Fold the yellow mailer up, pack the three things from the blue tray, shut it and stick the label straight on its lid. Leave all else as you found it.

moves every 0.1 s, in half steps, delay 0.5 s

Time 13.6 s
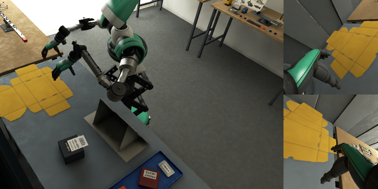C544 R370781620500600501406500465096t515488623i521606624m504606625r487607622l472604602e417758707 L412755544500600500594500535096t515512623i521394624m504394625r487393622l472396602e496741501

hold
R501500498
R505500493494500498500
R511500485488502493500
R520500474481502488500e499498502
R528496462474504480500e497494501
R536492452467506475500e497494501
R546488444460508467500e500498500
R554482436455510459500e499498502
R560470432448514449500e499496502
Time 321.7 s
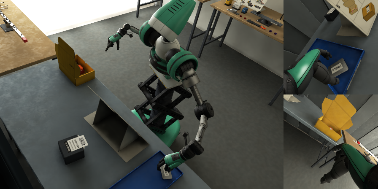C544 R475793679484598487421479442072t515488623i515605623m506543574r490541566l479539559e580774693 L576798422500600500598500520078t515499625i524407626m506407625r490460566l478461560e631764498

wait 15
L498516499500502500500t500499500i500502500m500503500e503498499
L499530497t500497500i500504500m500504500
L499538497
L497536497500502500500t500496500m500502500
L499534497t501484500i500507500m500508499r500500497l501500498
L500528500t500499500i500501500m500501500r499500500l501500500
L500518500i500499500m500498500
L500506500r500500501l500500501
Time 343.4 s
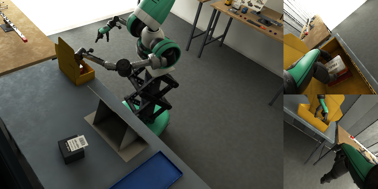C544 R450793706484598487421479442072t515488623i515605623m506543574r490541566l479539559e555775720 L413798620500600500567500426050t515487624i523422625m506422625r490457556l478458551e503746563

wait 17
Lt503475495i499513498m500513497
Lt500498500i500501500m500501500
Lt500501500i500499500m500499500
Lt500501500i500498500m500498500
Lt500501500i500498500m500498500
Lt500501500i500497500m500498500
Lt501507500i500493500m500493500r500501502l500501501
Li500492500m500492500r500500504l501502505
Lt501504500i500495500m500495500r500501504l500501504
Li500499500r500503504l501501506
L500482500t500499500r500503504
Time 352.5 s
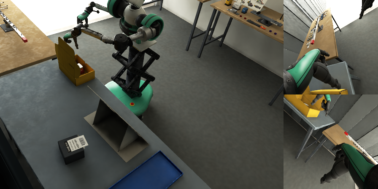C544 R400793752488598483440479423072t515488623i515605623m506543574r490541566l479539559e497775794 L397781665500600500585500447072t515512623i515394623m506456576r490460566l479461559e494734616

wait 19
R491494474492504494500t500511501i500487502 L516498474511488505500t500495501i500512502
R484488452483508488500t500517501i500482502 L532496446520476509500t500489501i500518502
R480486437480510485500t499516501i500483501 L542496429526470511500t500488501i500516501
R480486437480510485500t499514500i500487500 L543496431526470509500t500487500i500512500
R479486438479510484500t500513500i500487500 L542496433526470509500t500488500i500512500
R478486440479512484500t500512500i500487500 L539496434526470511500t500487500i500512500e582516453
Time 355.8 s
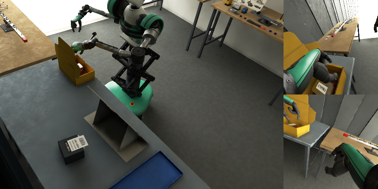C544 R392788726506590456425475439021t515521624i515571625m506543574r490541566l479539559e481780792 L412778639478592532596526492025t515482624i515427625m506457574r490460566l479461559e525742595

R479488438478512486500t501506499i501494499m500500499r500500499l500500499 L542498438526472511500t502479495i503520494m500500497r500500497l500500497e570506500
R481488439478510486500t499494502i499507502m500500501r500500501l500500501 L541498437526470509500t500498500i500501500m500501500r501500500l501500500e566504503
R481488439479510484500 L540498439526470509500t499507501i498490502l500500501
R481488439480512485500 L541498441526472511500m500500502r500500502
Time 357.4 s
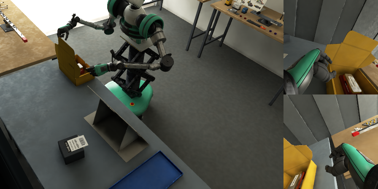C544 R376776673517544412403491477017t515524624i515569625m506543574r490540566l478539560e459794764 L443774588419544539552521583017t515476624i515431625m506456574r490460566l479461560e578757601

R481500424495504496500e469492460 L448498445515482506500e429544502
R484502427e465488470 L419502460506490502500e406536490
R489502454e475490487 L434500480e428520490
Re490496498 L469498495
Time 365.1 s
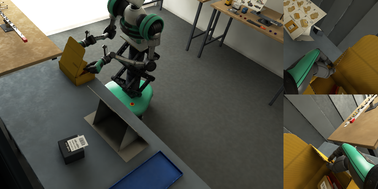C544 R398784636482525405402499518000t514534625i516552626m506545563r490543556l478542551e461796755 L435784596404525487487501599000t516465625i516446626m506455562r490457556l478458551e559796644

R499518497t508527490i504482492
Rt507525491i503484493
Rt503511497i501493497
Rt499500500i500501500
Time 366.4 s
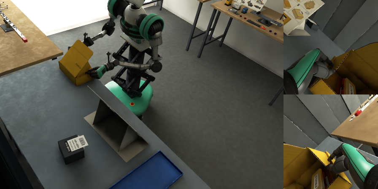C544 R399791638494523403400499506004t513530625i517553625m506545563r490543556l478542551e459795760 L437791596403524500500502600000t515466625i517447626m506455562r490457556l478458551e565795641

R492516503i495518503m500498504r500500502l500500502
R508506521501502498500i495517503m500499503r500499503e515498522
R534492547498504499500i495516503m500500502r500500502e543496547
R527482573497504501500i498502501m500501502r500500502l501500501e540486570
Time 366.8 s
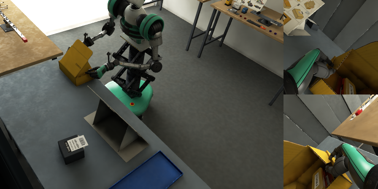C544 R400791637495523403400499505014t514523624i517560622m506544567r490541560l478540554e459795760 L437791596403524500500502600000t515465625i517447626m506455562r490457556l478458551e565795641

R492484588499502502500i501490500e512470582 Lt502475490i504525488
R461482575507496505500i502488500e458452582
R451468548516490509500l500499501
R463468521516490509500i501496500
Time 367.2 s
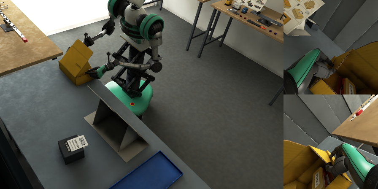C544 R400792639495524403400499505017t515526624i514574625m507542572r490540564l478540558e460794762 L437791596403524500501502600000t515466625i517448626m506455562r490457556l478458551e565795641

R482484507509494504500
hold
hold
Lt504480492i503517491
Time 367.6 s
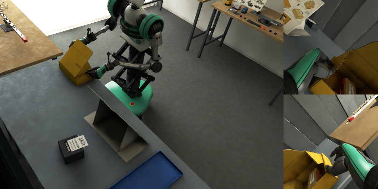C544 R401788655494524403400497505016t515526624i514572626m507543574r490540566l479540559e461789777 L437791596403524500501502600000t515465625i517448626m506455562r490457556l478458551e565795641

hold
R499502497
R498504495 Li503517492
hold
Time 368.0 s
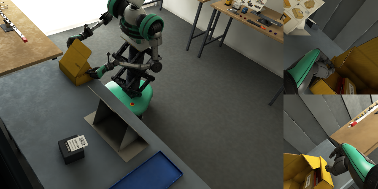C544 R396784658498531405400493500014t515526625i515568626m507543574r490540566l479539560e451781783 L437792596403525501501501600000t513461624i518454624m506455562r490457556l478458551e565795641

hold
Lt505481493i503516492
Li503515493m500500501
R496494498504498502500t500496500i500503500 Lr500500501
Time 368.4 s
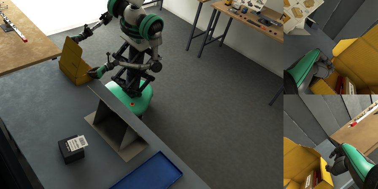C544 R396784658497531405400493501014t515526625i515568626m507543574r490540566l479539560e451782783 L437792597403525501501501600000t512461624i518454624m506455562r490457556l478458551e565795641

R487472494516490509500t500491500i500509500 Lt505482494i503514494
R478452490527484514500t501486500i500514500 Li503513494m500500501
R474442489531482518500 Lt504484495i502512495l501501501
R476442490534480517500t500493500 Lt505485495i502509496m500500501r500501501
R476442490534480517500 Lt504486495i501507497m500500502l501501501
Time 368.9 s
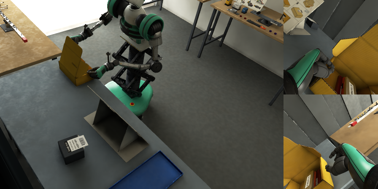C544 R396784658497531405400493501014t515526625i515568626m507543574r490540566l479539560e451782782 L437792597403525501501501600000t512461624i517454624m506455562r490457556l478458551e565795640

R479442489532480516500 Lt503487496i499506497r500501501l500500501
R489448480531482518500 Lt504478491i502518491
R503452469531482518500 Lm500500499r500499499
R516456459531480518500 Lm500500498l500499499
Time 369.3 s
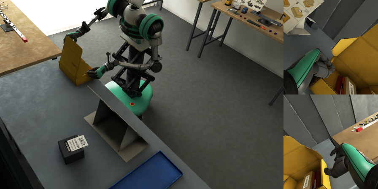C544 R393777656502545411402485490033t515514625i515581626m507543574r490540566l479539560e435770784 L437792597403526501501501600000t512462624i518455623m506455564r490457557l478458551e565795640

R523456453531480518500 Lt505481493i503514493
R525458452531480520500 Lt505486495i502510496
R525458452531480520500 Lt505482494i502513494m500500501l501501500
R527460453531480520500 Lt506478491i503517491m501500500
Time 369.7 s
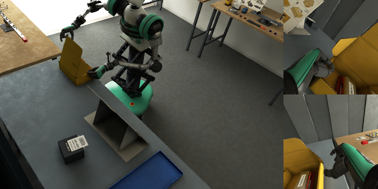C544 R389766655506565424406478474037t515511625i515582626m507543574r490540566l479539560e421753782 L437792597403526501502501600000t512461624i517453624m506455566r490458558l478459553e565795641

R530460450531480520500 Lt503488496i499508496m500500501r500501501
R540466443531482518500 Lt504483494i501513494l500500501
R550476435528484516500 Lt506478491i503517491
R568490425524486515500 Lm500500499r500499499l500499499
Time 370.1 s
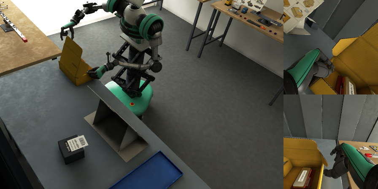C544 R393757646505582443415474454037t515511625i515582626m507543574r490540566l479539560e412753763 L437792597403526501501501600000t512461624i519453624m506455564r490457557l478458552e565795641

R581502420520486513500e507480389
R592512414519486511500e516480389 Li503517492m500500499r500499498
R599526408522486510500i500493500e528482386 Lt507480492
R601540404525484509500i500486501e538482383
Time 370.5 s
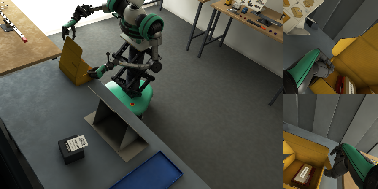C544 R399750638501592461425475439037t515511625i515582626m507543574r490540566l479539560e409751748 L437792597403526501501501600000t511460624i517453624m506455565r490458558l478459552e565795641

R576514422518488510500i500492500 Lt506490497i501506497m500501502r500500501l501500501
R545508456511492505500 Lm500502504r500501502l501501502
R515504485m499500501 Lr500501502
R499504497i501496500 Lt507477491i503515492
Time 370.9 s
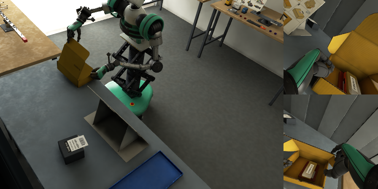C544 R412745624493596473433475430042t515511625i515593625m507543573r490540566l479539560e409746726 L439792595404526501501501600000t510459623i518453624m506453562r490457557l478458551e566794640

Rm499501501 Lm500501502r500500499l500500499
R497502492499498497500i502496500m500501501 Lm500500501l500499499
R488492477499490497500 Lr500499498l500499499
R480484465500484500500 Ll500499499
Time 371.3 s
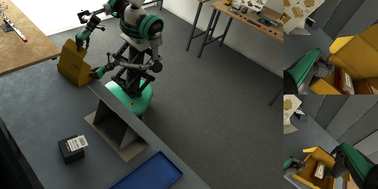C544 R428750609489598486440482422037t515511625i514582625m507543574r490540566l479539560e416742707 L438792597403526501502500600000t510461624i518455623m506454562r490457557l479458552e566795640

R480484465498482499500i500500499
R490494478496486500500i499503500
R506512502492492503500 Lm500501501
R516532522491498505500m500499500
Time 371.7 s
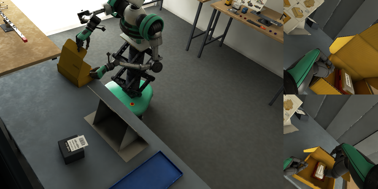C544 R428750609489598486441482422037t515511625i515582625m506544574r490540566l479539560e416742706 L437792597403526501502501600000t510460624i518456623m506454562r490458557l478459552e566795640

R516546524491500505500i500501500
R511552516492500503500m500499499
R501558503
R490560493503500497500m501500501
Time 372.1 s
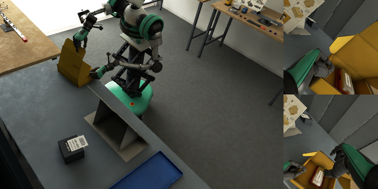C544 R426747603491598484450481416036t515511625i516580625m506544575r490540566l479539560e417740705 L437792597403526501502500600000t510460624i518456623m506454562r490457556l478458551e565795640

R477564488517500490500e505504493
R467568486531500483500i501493501
R463574484542502479500i501491502
R461584485548504475500
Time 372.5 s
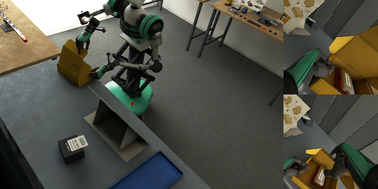C544 R429755606487596477452473417037t515511625i515584625m506543573r490540566l479539560e415748711 L437792597403526501502500600000t510460624i518456623m506454562r490457556l478458551e565795640

R491510492497500501500m499500502 L491508490
R498514499i499500504
hold
hold
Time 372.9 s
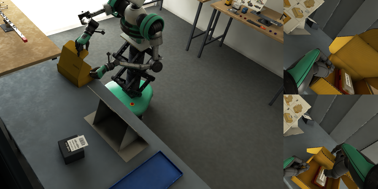C544 R427757605491598481452479415038t515511625i515585623m507543573r490540566l479539560e416745708 L438792597403526501502501600000t510459623i518455623m506454563r490457556l478458551e565794641

hold
hold
hold
Ri501497499
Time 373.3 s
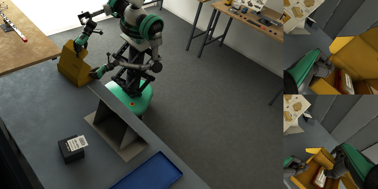C544 R425757603490598480453478415037t515511625i515583626m506544574r490540566l479539560e415746710 L437792596403526501502500600000t510459624i518456623m506454562r490457556l478458551e565795640

hold
Ri501497499m500499500
R510492513 L504500506t509471486i505523486
R527464538m501499500 L515486515t511463479i507531479
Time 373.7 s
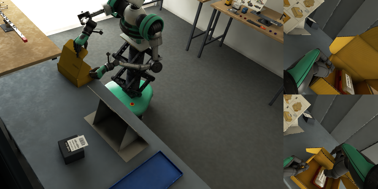C544 R426757603491598482452480414037t515511625i515583627m506544575r490540566l479539560e416746709 L437792596403526501502500600000t509459623i518456623m506454562r490457556l478458551e565795640

R532446566497502497500 L529476524t511463478i507531478
R516448590492504492500 L543478525t510472483i505522482
R491464601490508489500i499501500e470508585 L550486515t510480489i503514489
R472478605487510484500i499501500e472514605 L550490491i502507494
R456492601483512479500m499501500e480524622 L546490470t509487494i501504497
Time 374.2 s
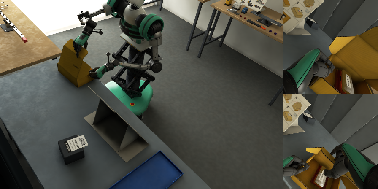C544 R426757604491598482452480414037t515511625i515583626m506544575r490540566l479539560e416745709 L437792596403526501502500600000t509458623i518456623m506454562r490457556l478458551e566795640

R442514588476516474500e492536634 L541494457500502500500t509488494i501503498m500502501
R446522564478516475500i500499500 L532494462t508485491i501506495
R469516532 L516496479500502500500t507487493i501505497m501501499r499499498l500500499
Ri500498500 Lt505495498i500498502m501499498l500499498
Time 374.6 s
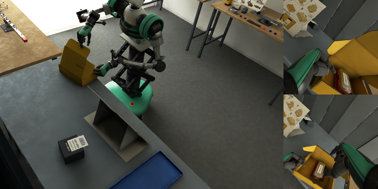C544 R430747620495597477449478417036t515511625i515582625m507543575r490540566l479539560e411746720 L445788600404526501501500600000t509442615i522475612m506454562r490457556l478458551e573793642

R498502499 Lt504503502i499492505r500499498
Ri499497500 Lt503511505i499487507m500499498r500499498l500499498
R484508513493504495500t500504500i499500500 L496498489499502502500t500512504i499484508m500500499l500500499
R455522539481510483500t500510500 L488490468501508503500t499518505i498476510m500502503r500500503l501502503
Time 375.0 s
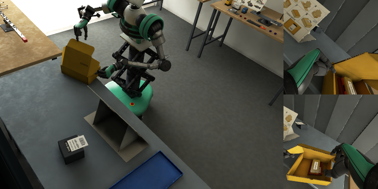C544 R421748637507593463438474426038t515511625i515584625m506544575r490540566l479539560e409751745 L454787593404526502502500600000t511442616i522474613m506453563r490457556l478458551e582788637

R432532560472516475500t500511500 L479484447502512505500t499525505i499468508m500503507r500503509l502504507e493468431
R425538568469518471500t500506500i500499500 L475484441500514504500t501525504i500472505m500503509r500503508l501503508
R431542557470520469500t500502499i500492500m500500499r500500499l500500499 L480490452501512503500t505517502i498481500m500501507r500502508
R439552539471520468500m500500498r500500498 L490496472t505508501m500501505r500501505
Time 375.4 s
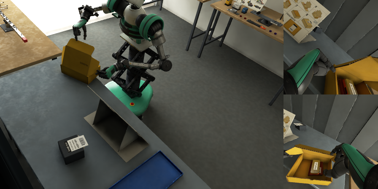C544 R420748638508592462437475427038t515511625i515584625m506544575r490540566l479539560e409752747 L454786592403526503503500600000t510444617i520469617m506452562r490456554l478457549e583787637

R447560523471520468500t500503499i499489499m500500497r500500498l500501498e531492559 L498500490500502500500i498497498m500501504r500501503l500500502
R449564517471520468500t501506499i499490499m500500497r500500498 Lt502500500m500501502
R450564515471520468500t501508499i499491499r500500498l501500498 Li499501499l500500502
R451560512470518469500t500509499i500491499m500500498l501500499 Lt501499500l501500501
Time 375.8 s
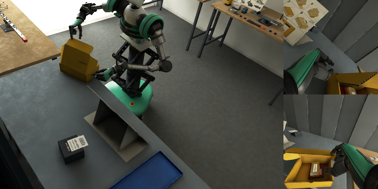C544 R409752647516582445427473437029t515521625i516586625m506544575r490540566l479539560e414752769 L450784584403523510510500599008t508469623i519437628m506455568r490459561l479461555e581782626

R455558504470518469500t500509499i500491499r500501498l500500499 Li499500500l501500501
R456560490470520469500t499495501i499500501m500500504r500500503l500500503 Lt501499501i499501500
R457564468470520469500t500504499i500493499m500500503r500500503l500500502
R459568443471520472500t499492502i499503501m500500503r500499503l500499502
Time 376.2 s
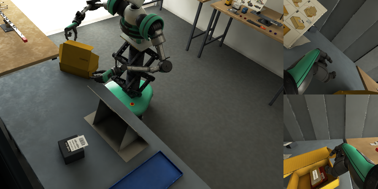C544 R397764653524561425413479455018t515525623i516573625m506544571r490540564l478540557e422752784 L449783581403523513513500599019t514477624i517430626m506456574r490460566l478461558e580780622

R470554439477516477500t500495501 L500500500
R486530461m500500501l500500501
Rm500500501
hold
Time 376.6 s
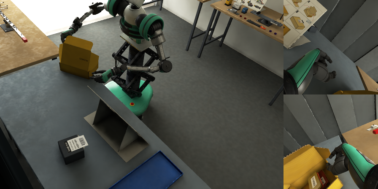C544 R389774653525541412406490468008t515532623i516566624m506544571r490541563l479540557e427762783 L449783581403523513513500599018t514476624i516430625m506456574r490460566l479461559e580780622

hold
hold
hold
R500498500
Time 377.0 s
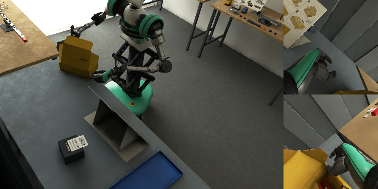C544 R383784642521523405402501478016t515525624i515569625m506544574r490540566l478539559e434778769 L449783581403523513513500599017t515476625i515431625m506457574r490460566l479461559e580780622

R502498501498500499500
hold
hold
hold
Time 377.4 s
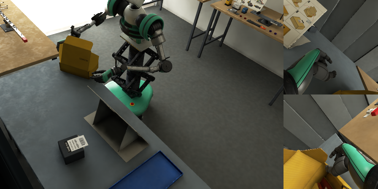C544 R383784642521523405402500478016t515525624i515569625m506544574r490540566l478539560e434779769 L449783581403523513513500599017t515476625i515431625m506457574r490460566l479461559e580780622

Le502496494
Le505484483
R500498500 L500500500e508474473
Le507468468
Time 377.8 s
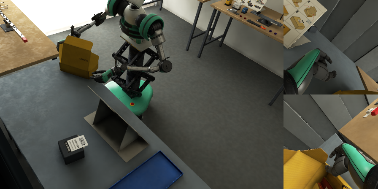C544 R383784642521522405402501478016t515525624i515569625m506544574r490540566l478539560e434779769 L449783581403523513513500599017t515476625i515431625m506457574r490460566l479461559e580780622

R494500508 L515508515e521478487
R481498524 L541518546e543494525
R470496535 L559528574e560506559
R466490538 L563528586
R466486533500504500500 L555528589500502500500
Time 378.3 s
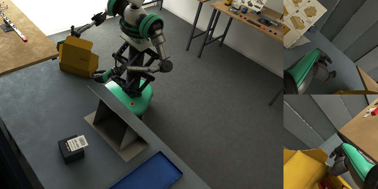C544 R383783642521522405402501478016t515525624i515569625m506544574r490540566l478539560e434779769 L449783581403522513513500599017t515476625i515431625m506457574r490460566l479461559e581777619

R465480526502506501500 L543528593
R463474519502508501500 L531526599e532518597
R461470516499508502500 L525524603e524518604
R463470515499508502500 L515520605e515516607
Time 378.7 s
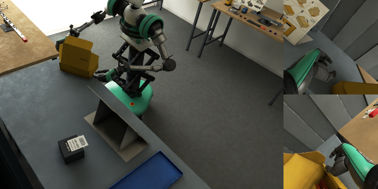C544 R379783646521522405402501479016t515525624i515569625m506544574r490540566l478539560e432775773 L456787588403523512513500599017t515475625i515431625m506457574r490460566l479461559e589775622

R462468516500508500500 L504520606e503516608
R471474511500508500500 L487516606501502503500e488516602
R484488506 L473512602e475518594
L460510596e464520583
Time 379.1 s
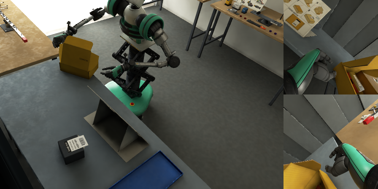C544 R372779652518523404402500482016t515525624i515569625m506544574r490540566l478539560e429770776 L466792607403523512513500599017t515475625i515431625m506457574r490460566l479461559e598778641

L451508592e455520572
L438506582e444526554
L423506567e431540509
L428504536e436542472
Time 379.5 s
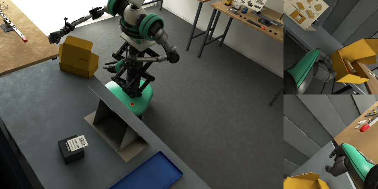C544 R364773655512523403401500488016t515525624i515569625m506544574r490540566l478539560e428768776 L466796631403522512513500599017t515475625i515431625m506457574r490460566l479461559e598782667

L451502496e456530461
L475502467e474518465
L483502458e482512466
L483500458
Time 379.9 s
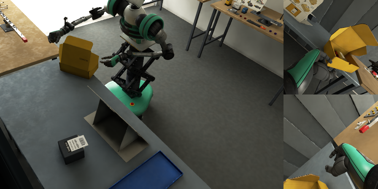C544 R364773655511523403401500488016t515525624i515569625m506544574r490540566l478539560e428768776 L457798647403522512513500599017t515475625i515431625m506457574r490460566l479461559e590786678

L480498456
L480500456
L480498456e476510479
L481500459499498497500i499499500e478510480
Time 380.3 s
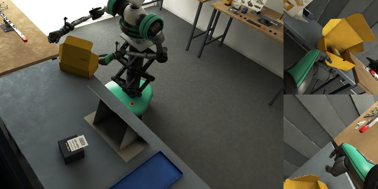C544 R364773655511523403401500488016t515525624i515569625m506544574r490540566l478539560e428768776 L445798649403522513513500599017t515475625i515431625m506457574r490460566l479461559e580792673

L481500459e478508471
L486498468
L493500482500500500500
hold
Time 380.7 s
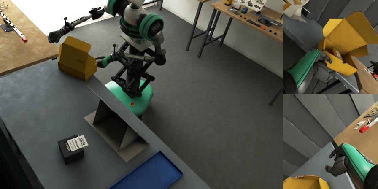C544 R364773655511523403401500488016t515525624i515569625m506544574r490540566l478539560e428768776 L441798639403522513514500599017t515475625i515432625m506457574r490460566l479461559e575795665

hold
hold
L495498487
L488498473
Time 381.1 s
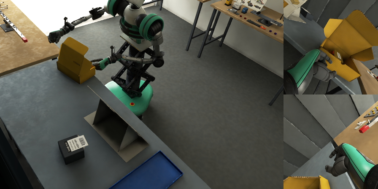C544 R364773655511523403401500488016t515525624i515569625m506544574r490540566l478539560e428768776 L438798632403523513513500599017t515476625i515431625m506457574r490460566l479461559e571796661

L485500465
L485502469i500499501
L491500481
L497498492
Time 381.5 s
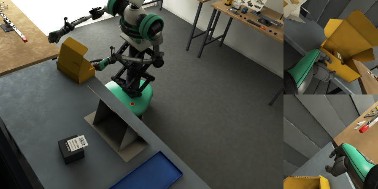C544 R364773655511523403401500488016t515525624i515569625m506544574r490540566l478539560e428768776 L438798632403523513513500599017t515476625i515431625m506457574r490460566l479461559e571796661

hold
hold
R506504496 L536494503i500500499
R515510491500498500500 L570490500e572480501
